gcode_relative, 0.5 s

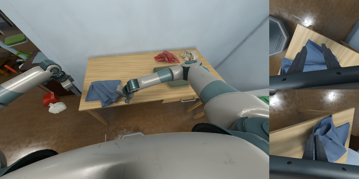R 481 86 858, 17 53 -83, 27 79 56, 5. L 544 379 922, 0 0 -100, 82 57 0, 47. Base. Head -9 57. Camera 125 -9 1525, 53 -8 -84, -15 -99 0

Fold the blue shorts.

T1 G91 G1 X-8.8 Y-7.3 Z-10.9 A9.2 B-2.5 C9.0 S0.0
